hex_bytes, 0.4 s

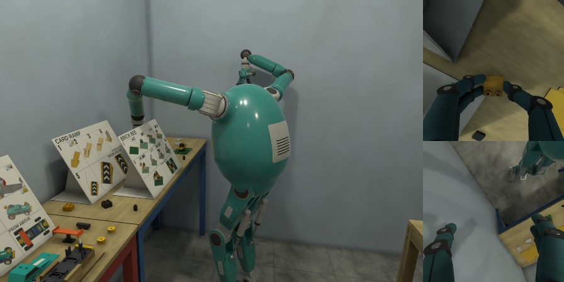R 222 187 2027, -1 100 -1, -65 -1 -76, 126, tips 0 -75 146, 12 74 147, -12 74 147. L -398 516 1609, -1 100 0, -31 0 95, 26, tips 0 22 145, 12 -21 146, -12 -21 146. Base. Camera 568, 0 26 97, 100 -2 0

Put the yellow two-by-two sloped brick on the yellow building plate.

8008008008008008000008008008008008008008008008006A68C87D98028016AFE92800800800800800800800800800800800800
